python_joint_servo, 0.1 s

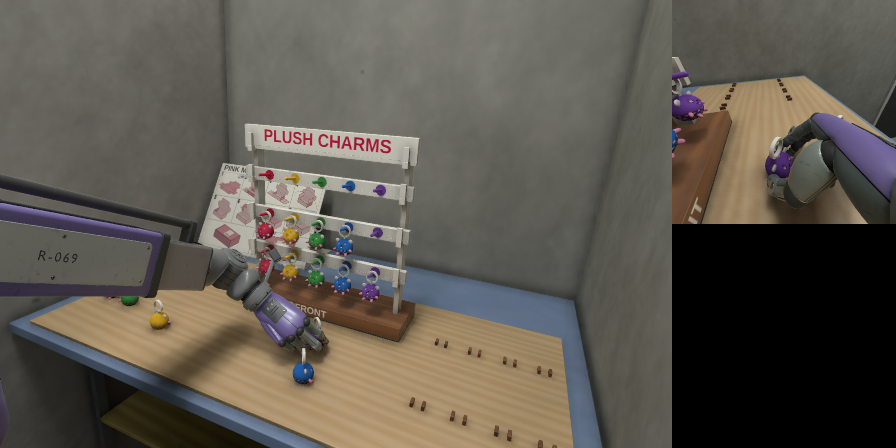R joints -5 66 94 -58 -68 159, 650 -116 33, 58 -28 -77, -43 -90 0, 31, tips 15 24 121, 24 70 123, 6 70 122, -8 30 71, -16 30 62. Torso joints 695. Base. Camera 16 -500 515, 84 46 -30, 49 -87 4
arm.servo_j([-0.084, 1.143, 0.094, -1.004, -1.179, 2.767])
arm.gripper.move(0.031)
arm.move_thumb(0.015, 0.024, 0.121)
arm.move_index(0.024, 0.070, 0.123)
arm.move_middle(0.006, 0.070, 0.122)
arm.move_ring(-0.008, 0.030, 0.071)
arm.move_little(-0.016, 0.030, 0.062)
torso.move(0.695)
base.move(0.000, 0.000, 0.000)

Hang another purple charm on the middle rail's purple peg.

arm.servo_j([-0.071, 1.182, 0.083, -0.995, -1.164, 2.702])
arm.gripper.move(0.017)
arm.move_thumb(0.016, 0.034, 0.119)
arm.move_index(0.024, 0.064, 0.122)
arm.move_middle(0.006, 0.064, 0.120)
arm.move_ring(-0.008, 0.029, 0.067)
arm.move_little(-0.016, 0.030, 0.060)
